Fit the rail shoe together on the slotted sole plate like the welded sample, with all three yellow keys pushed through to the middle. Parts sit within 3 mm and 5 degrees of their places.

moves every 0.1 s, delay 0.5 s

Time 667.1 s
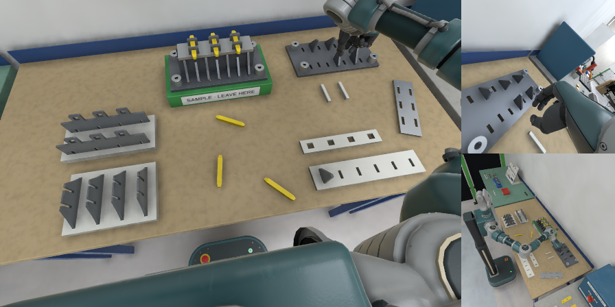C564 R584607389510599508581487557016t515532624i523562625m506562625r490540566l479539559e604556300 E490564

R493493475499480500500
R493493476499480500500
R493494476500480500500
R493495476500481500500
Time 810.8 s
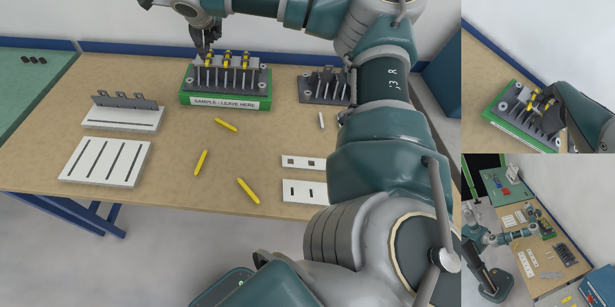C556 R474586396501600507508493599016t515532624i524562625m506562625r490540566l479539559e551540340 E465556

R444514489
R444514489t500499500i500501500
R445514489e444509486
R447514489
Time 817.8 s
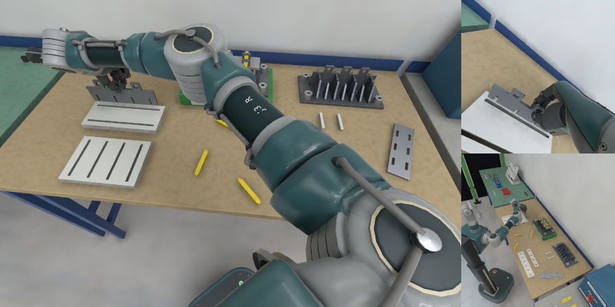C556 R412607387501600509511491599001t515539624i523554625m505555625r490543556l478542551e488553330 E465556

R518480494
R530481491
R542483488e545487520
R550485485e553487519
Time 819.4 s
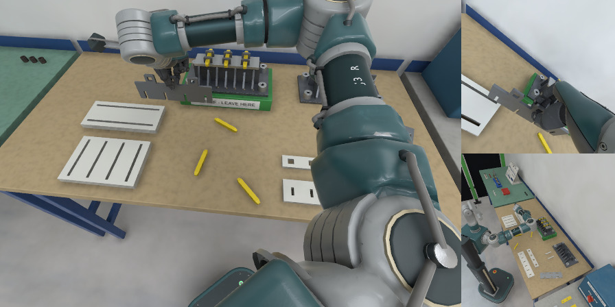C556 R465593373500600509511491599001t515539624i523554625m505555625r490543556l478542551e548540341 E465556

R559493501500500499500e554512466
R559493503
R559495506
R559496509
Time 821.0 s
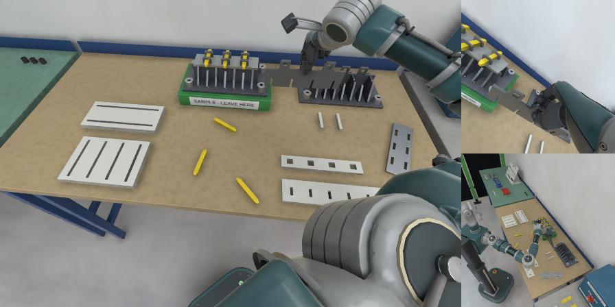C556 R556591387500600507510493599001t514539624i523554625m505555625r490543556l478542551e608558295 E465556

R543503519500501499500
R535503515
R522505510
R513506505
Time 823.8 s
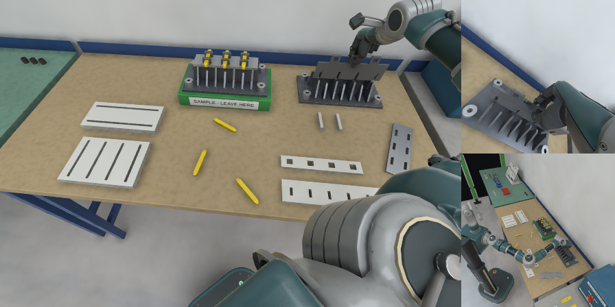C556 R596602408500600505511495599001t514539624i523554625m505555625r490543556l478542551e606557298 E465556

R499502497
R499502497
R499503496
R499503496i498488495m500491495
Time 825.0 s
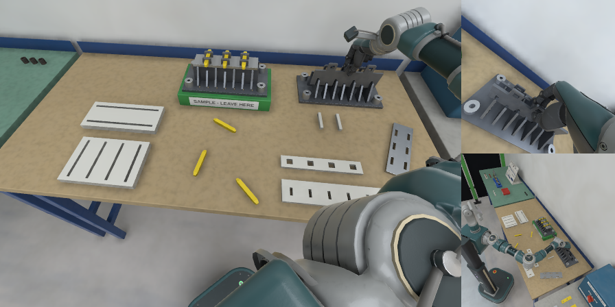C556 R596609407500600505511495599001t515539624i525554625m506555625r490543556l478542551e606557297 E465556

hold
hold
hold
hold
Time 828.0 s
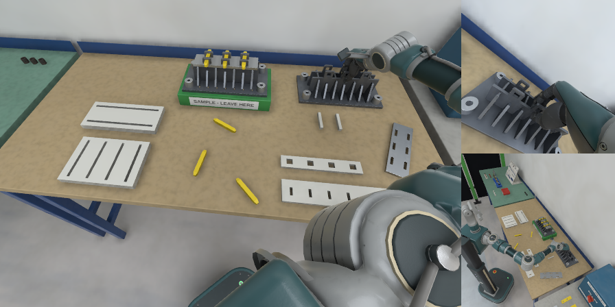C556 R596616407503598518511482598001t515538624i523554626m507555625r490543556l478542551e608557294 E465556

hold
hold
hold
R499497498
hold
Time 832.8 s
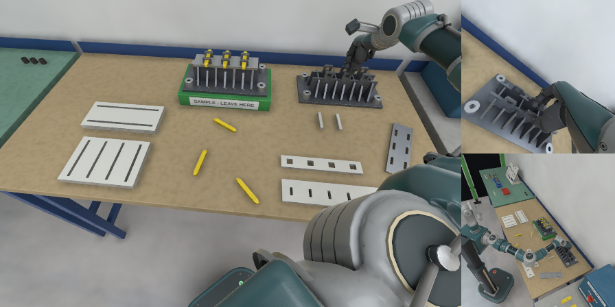C556 R596607408500600500511500599015t514532625i524563626m506560625r490541566l479539560e605555300 E465556

hold
Rt500499500
hold
hold
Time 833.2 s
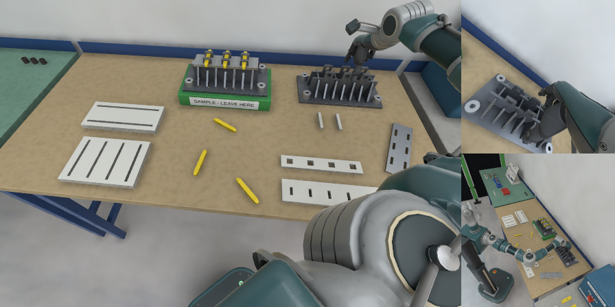C556 R596607408500600500511500599068t515490624i516603625m505543578r490541566l479539560e605555301 E465556

R501493496500499500500
R502488492500497500500
R506486485500493500500
R509488478500489500500
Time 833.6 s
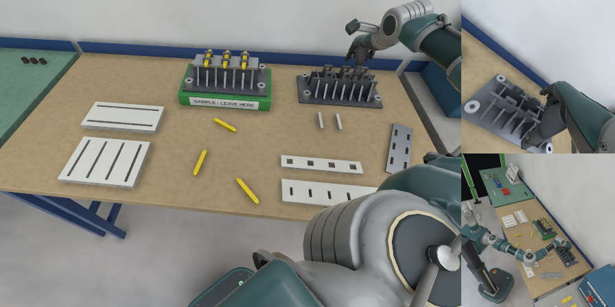C556 R596607408500600500511500599071t515488623i515603624m506544575r490541566l479539560e605555300 E465556

R513491471500485500500
R515494466499483500500e510513474
R517496463499481500500
R517497462499480500500t500501501i500501500
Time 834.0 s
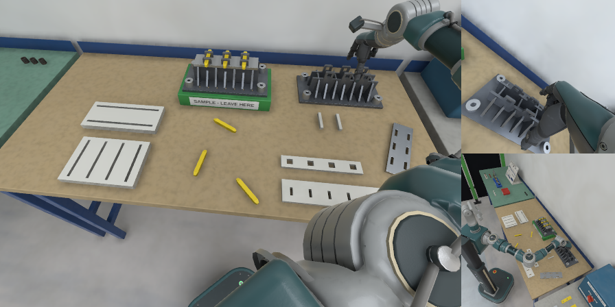C556 R597603405500600500507500600071t515488623i515603624m506544575r490541566l479539560e607556298 E465556

R517499462500480500500
R517502462500480500500i500499500
R517506463499480500500t500502501
R517509463499480500500t500505501i500495501
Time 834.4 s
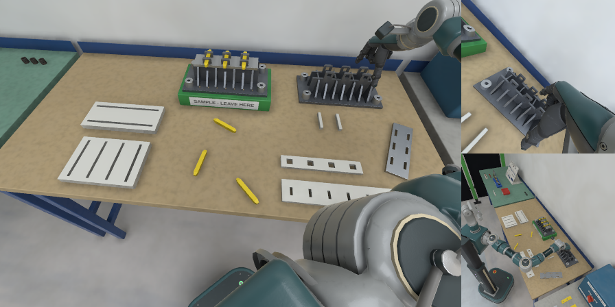C556 R602601395500600500487500599071t515488623i515603624m506544575r490541566l479539560e610558290 E465556

R516514463499480500500t500509502i500493502m500500499r500500499
R516517462499480499500t500504501i500495501e500514486
R517521463499480499500t499505500i499495500e499513488
R516524463499481500500
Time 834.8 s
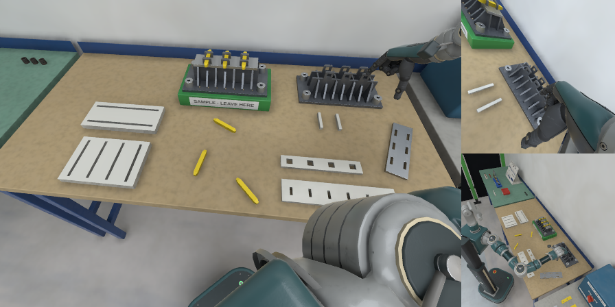C556 R610602378500600500456499590069t515489623i515602625m506544575r490541566l479539560e614564277 E465556

R516525464499481500500t500506499i500497499
R515524465499481500500t500505500i500496500
R513522469499483499500t500504500i500495498
R510521475499487499500t500505496i500494495
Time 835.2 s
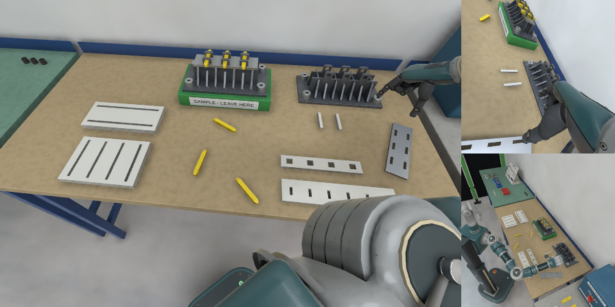C556 R617609363500600500433500574058t515496625i515595626m506544574r490541566l479539560e614569269 E465556

R507518483499491500500t500504494i500496493
R503514490499495500500t500504496i500499499
R500508497t500505501i500495501m500500499r500500499l500500499
R499502499t499500499i500500499m500500501r500499500l500499500
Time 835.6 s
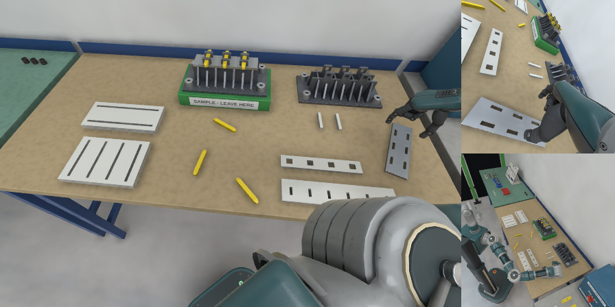C556 R623618351500600500418499557050t515502624i515591625m506544574r490541566l479539560e614571266 E465556

R499499500500500500500t500499497m500500501
Rt498498497r500500501l500500501
Rt500499498
R498502500
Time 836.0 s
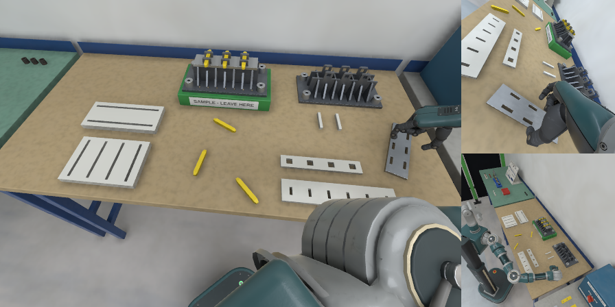C556 R626625345500600500412500547042t515508620i515586621m506544574r490541566l479539559e613573264 E465556

R497506500
R497511500
R497515500
R498516500
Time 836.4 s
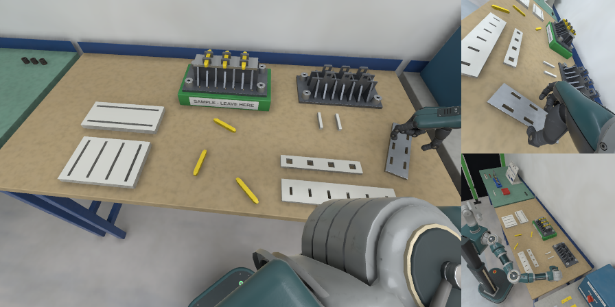C556 R626625345500600500412500547042t514508618i515586619m506544575r490540566l479539560e613573264 E465556

R498513500
R498508500
hold
R499501499
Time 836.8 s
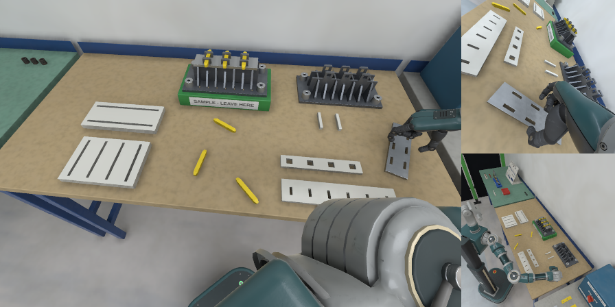C556 R626629345500600500412500547042t515508617i515586619m506544575r490540566l478539560e613575264 E465556

hold
hold
R498499500
hold
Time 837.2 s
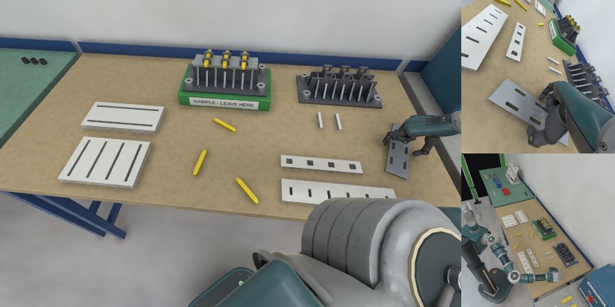C556 R625633345500600500412500547042t515508617i515586619m506544575r490540566l478539560e613576265 E465556

R498500500
R499502500
R499503500
R499504500
R499504500
R499504500500500499500
hold
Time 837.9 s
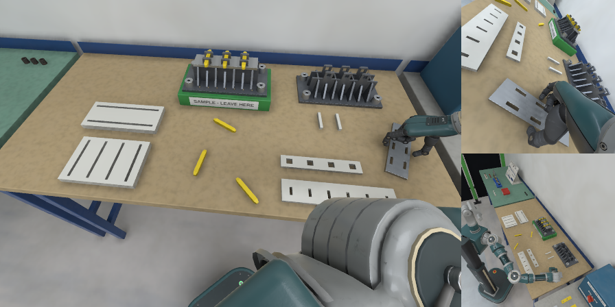C556 R625633345500600500412500547042t515508617i515586619m506544575r490540566l478539560e613576265 E465556

hold
Rt500503497i500497496
R500503500t500507499i500494500m500500499l500500499
Rt501518497i502482497m500500497r500500497l500500497
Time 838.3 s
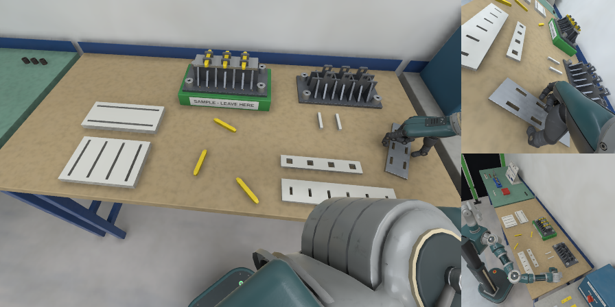C556 R625634346499600501412499547042t515508617i515585618m506544575r490540566l478539560e613577266 E465556

Rt502527494i503475493l501500497
R499503499t502519496i503481495m500500497r500500497
Rt502520496i503481495m500500497r500500497l501501497
Rt502519497i503482496m500500497r500500497
R499503499t502518497i502484496m500500497r500500497
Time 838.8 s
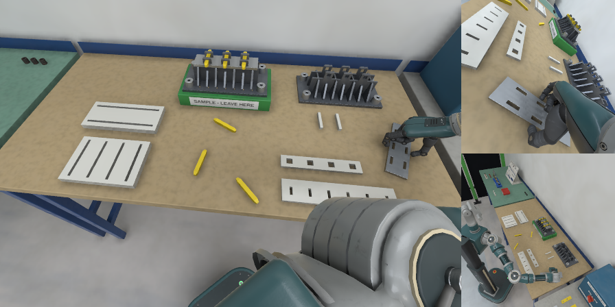C556 R626634346500600501412499547035t515512616i515581617m506544573r490540566l478539559e613577266 E465556

Rt501516497i501485496m500500497r500500497l500500498
Rt501515498i501486497m500500497l500500498
Rt501514498i501488498m500500497r500501497l500500498
R499503499t501513498i501489498m500500497l500501498
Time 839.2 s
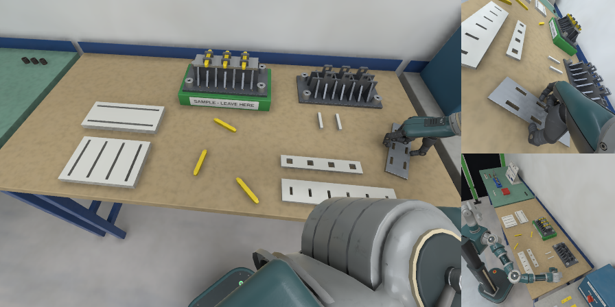C556 R626634346500600500412500547034t515513615i516579616m506544569r490540561l479540555e613577265 E465556

Rt502515498i502486498m500501498
Rt502525495i503477494r499501499l500501499
R499504499t503527494i504475493m500501499
Rt503527492i504475491r500501499
Rr500501499
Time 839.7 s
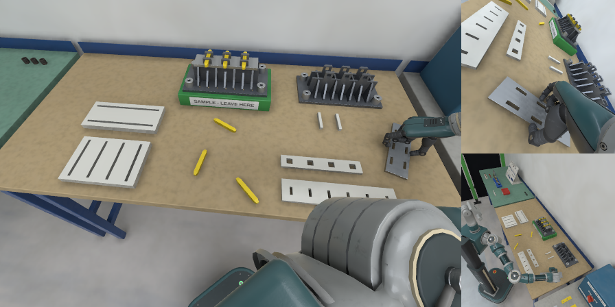C556 R626634346500600500412500547034t515513615i515580615m506544564r490541557l479541552e613577266 E465556

Rt503526493
hold
Rt503522496i503478493
R499500500t502522496i502481495
R500499499
R499496499
R498491499
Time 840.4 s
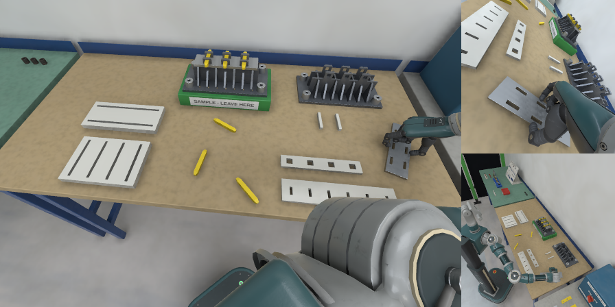C556 R626634346500600501412500547032t515515613i516578614m506545563r490542556l478541551e613577266 E465556

R497487500t502522493i503478492
R496484501t502523492i503477490
R496487501
R497490500
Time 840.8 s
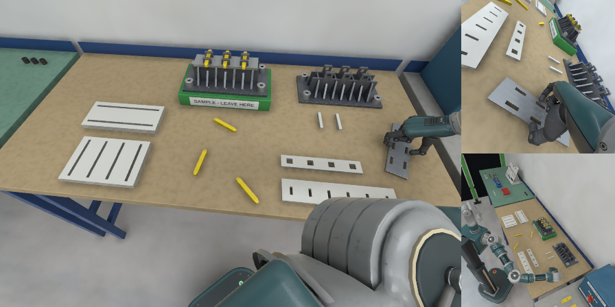C556 R626634346500600500412500547031t515515614i516578614m506545563r490542556l478541551e613576265 E465556

hold
hold
hold
hold
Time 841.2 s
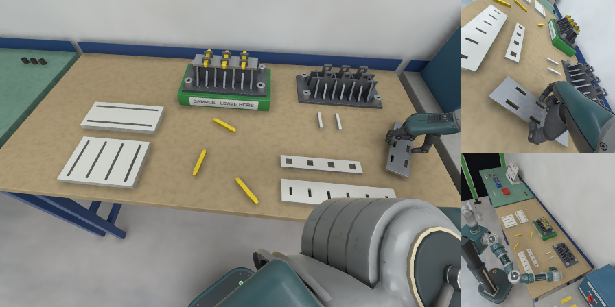C556 R625630346500600500412500547031t517516614i515578615m506545563r490542556l478541551e613575264 E465556

R498497500
R497497501
hold
hold
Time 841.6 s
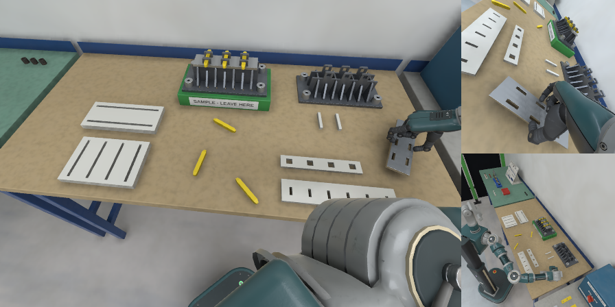C556 R625629346500600500412500547031t517516614i515578614m506545563r490542556l478541551e613575264 E465556

hold
R498492502t499524492i504476491
R496485504500502500500
R493478512500506500500
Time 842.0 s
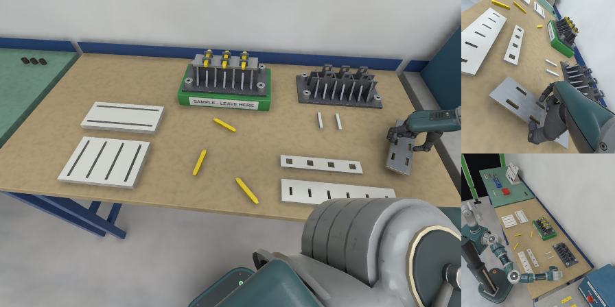C556 R624629346500600500412500547031t517516614i515578614m506545563r490542556l478541551e613575264 E465556

R490474519501510500500
R486472528501513499500
R483472533501516499500
R481471538501518500500
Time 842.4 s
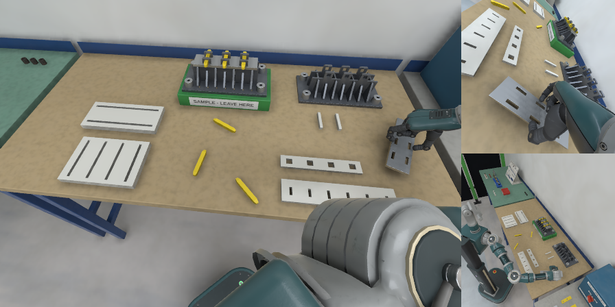C556 R624626347500600500412500548031t516516614i515578614m506545563r490542556l478541551e613574264 E465556

R481471539501520500500
R481473539501520500500
R481476538501519499500
R481479539501519499500
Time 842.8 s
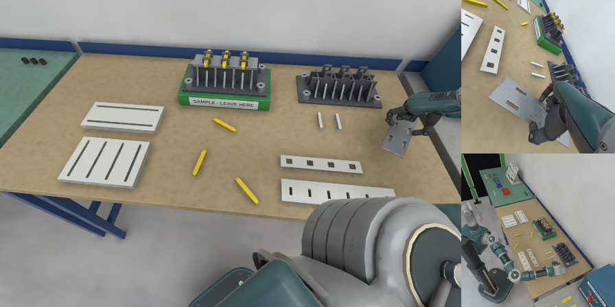C556 R620618355501600500420501560031t515516614i515578614m506545563r490542556l478541551e613572266 E465556

R481483539502519499500e495492525
R481488539502519500500
R481491538501519500500
R481494538501520499500
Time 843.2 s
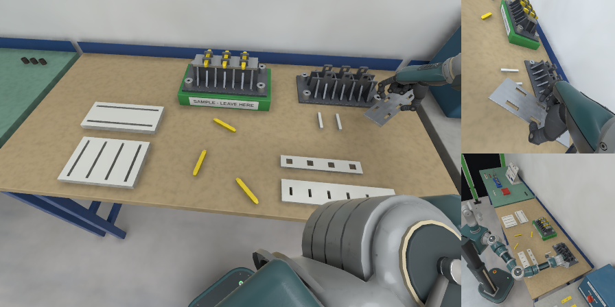C556 R613607372501600500442501581031t515516614i515578614m506545563r490542556l478541551e613566274 E465556

R481497537501520499500
R482499537501519499500
R483500535501518499500
R485501530501516499500
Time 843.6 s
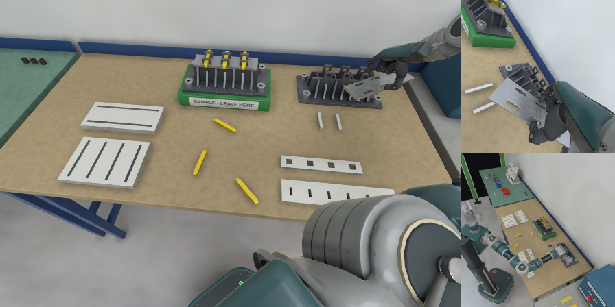C556 R606603387502600500462500593031t515516614i515578614m506545563r490542556l478541551e612563282 E465556

R488503524500513500500
R493505515500509500500
R495505508501505500500
R498503502
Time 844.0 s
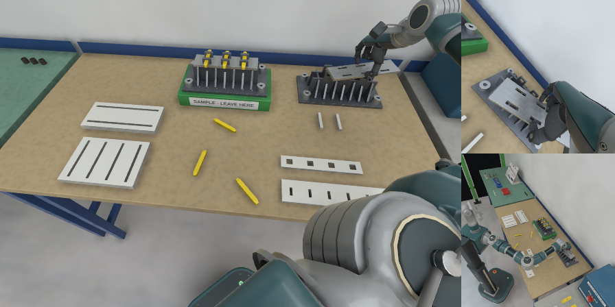C556 R599603404503600499492501600031t515516614i515578614m506545563r490542556l478541551e606556297 E465556

R499499499500501499500
hold
hold
hold
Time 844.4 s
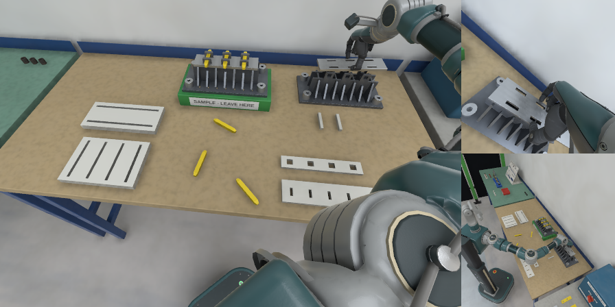C556 R595605411503600499505501600031t515516614i515578614m506545563r490542556l478541551e603554304 E465556

hold
hold
R500496497
hold
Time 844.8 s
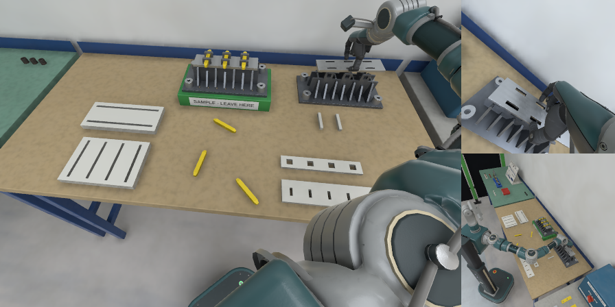C556 R595606412503600499507501600031t515516614i515578614m506545563r490542556l478541551e602554305 E465556

R500496497
hold
hold
R499498498500501501500
R499500498500502502500
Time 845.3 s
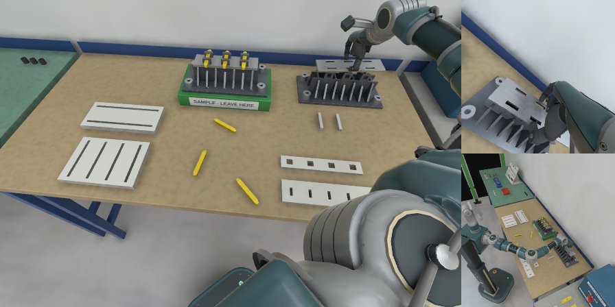C556 R595606412503600499507501600031t515516614i515578614m506545563r490542556l478541551e602554305 E465556

R499501498500502502500
R499502498
R499502497500501501500
R500502497
R500502498
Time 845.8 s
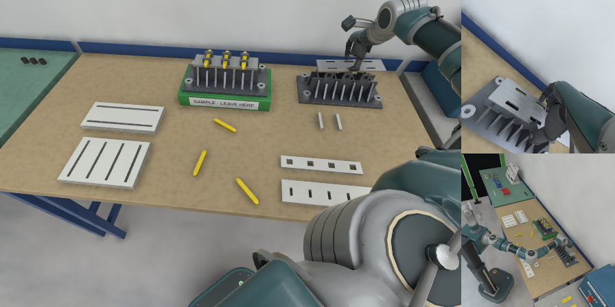C556 R595606412503600499507501600031t515516614i515578614m506545563r490542556l478541551e602554305 E465556

R499502498
R499503498
R499502498
R499502498
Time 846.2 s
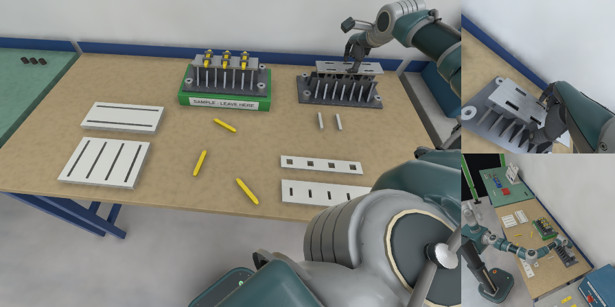C556 R595608412500600498510502600031t515516614i515578614m506545563r490542556l478541551e602554305 E465556

R499502498
R499502498
R499502498
R499502497
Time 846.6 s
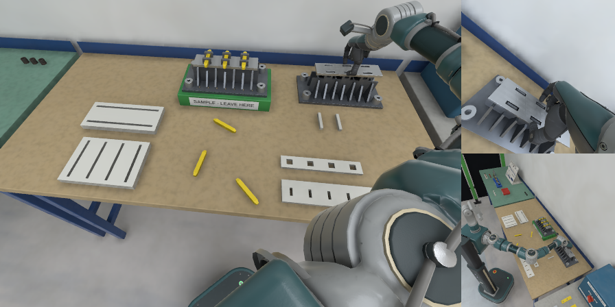C556 R595611412500600498510502600031t515516614i515578614m506545563r490542556l478541551e602554305 E465556

R499502497
R499502498
R499502498
R499501498
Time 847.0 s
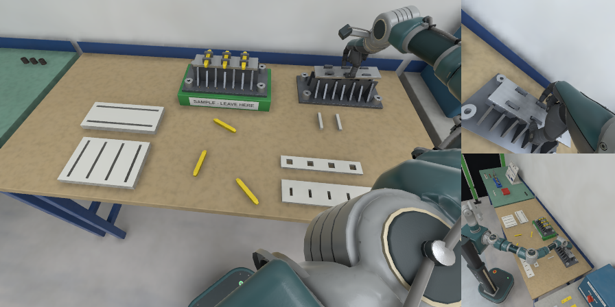C556 R595613412500600498510502600031t515516614i515578614m506545563r490542556l478541551e601554306 E465556

hold
hold
R499497498
hold
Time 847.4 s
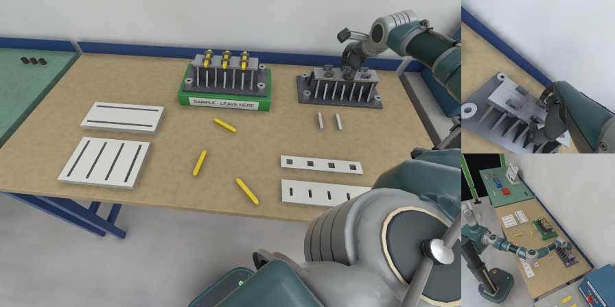C556 R595615412500600498510502600031t515516614i515578614m506545563r490542556l478541551e601554306 E465556

hold
hold
R499496498
hold
hold
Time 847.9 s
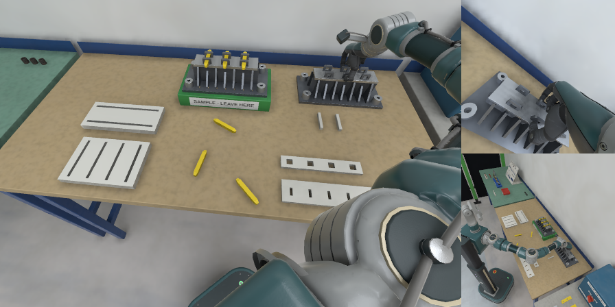C556 R595615412500600498510502600031t515516614i515578614m506545563r490542556l478541551e601554306 E465556

hold
Rt500522493i504477491
R499499498t500511498i502488497
Rt500500501i500500501
Rt500499502i500501502
Rt500498503i500502504
Rt500497504i500503504
Rt500497506i500504506
Rt499498506i500503506
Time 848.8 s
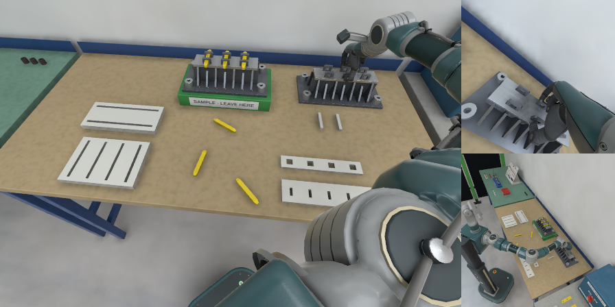C556 R595615412500600498510502599031t514515614i515578615m506545563r490542556l478541551e601554306 E465556

hold
Rt500501501i500499501
R499498498t499500500i500499499
R499495498
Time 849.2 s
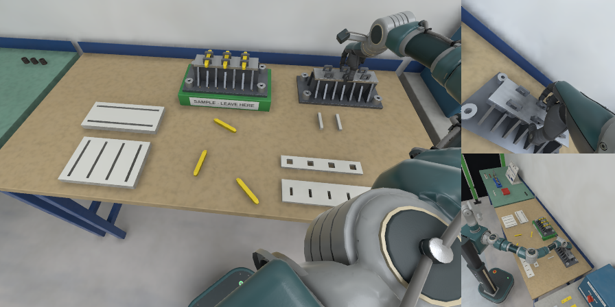C556 R595615412500600498510502600037t514512619i515583620m506545563r490542556l478541551e601554307 E465556

R499490498t502499500
R500483498t499500500
R500477498t500499500i500501500m500499503r500499502l500499501
R499475498501500500500t500497500i500503500m500499506r500497503l500499504
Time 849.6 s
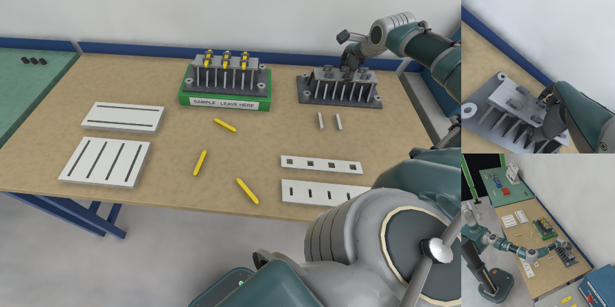C556 R595615412500600498510502600038t513511623i515583624m506545563r490542556l478541551e601554307 E465556

R499479497502500500500t500496499i500504499m500498507r500498506l500499503
R499486497m500499507l501499506
Rt499498499i500502500m500500505r500500503l501499504
Rr500500502l501499504
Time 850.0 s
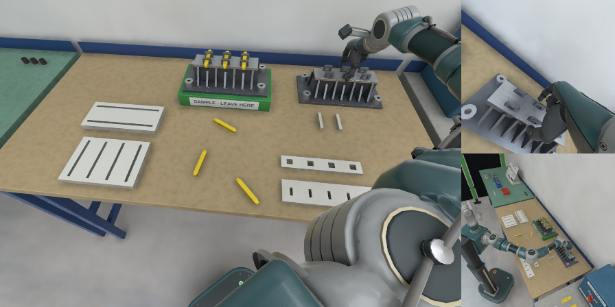C556 R596610412500600498510502600039t513510623i515583623m506545564r490542556l478541551e602553306 E465556

Rt499499500r500500502l500500502
Rm500500501r500500502
Ri500501500l500500501
Rt501497501i501504501m500500506r500500501
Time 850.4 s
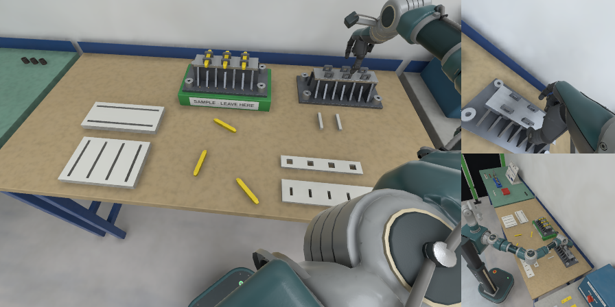C556 R596604412500600500510500600043t513507622i515587622m506543572r490540562l478540556e603553305 E465556

Rt502492502i504509502m499505523
Rt502487502i505513502m499528544r500500501
Rt504487500i506510501m500551544
Rt501490499i506505500m501557526
Ri504504499m501534506
Rm501517499
